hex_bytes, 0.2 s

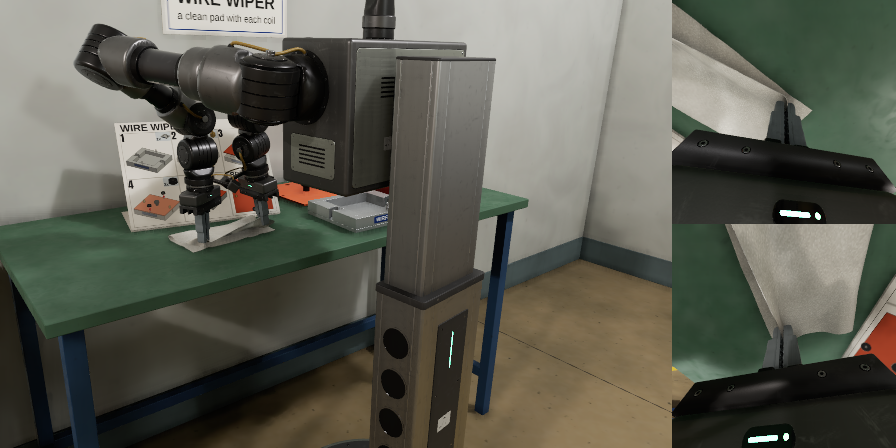R -184 451 1415, 12 99 12, -71 0 70, 2. L -314 455 1275, 1 100 1, -33 1 -94, 3. Base. Camera 481, 1 31 95, 100 -2 0

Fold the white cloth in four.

8087ED821800800800FF781F80F855800800800FD6800800800
